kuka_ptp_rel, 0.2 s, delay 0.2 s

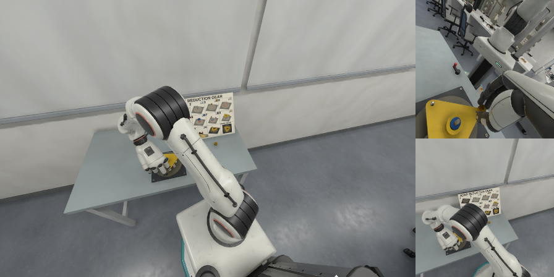R joints -23 36 96 -141 -105 39, 452 171 94, -4 -1 -100, -97 -26 4, 15, tips 22 46 177, 34 83 178, 8 83 178, -15 60 80, -31 59 73. Torso joints 542. Camera 10 122 804, 56 -30 -77, -47 -88 0

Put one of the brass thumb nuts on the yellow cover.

PTP_REL {A1 -0.01, A2 0.35, A3 0.28, A4 -0.40, A5 0.87, A6 -0.46}
GRIP(0.6)
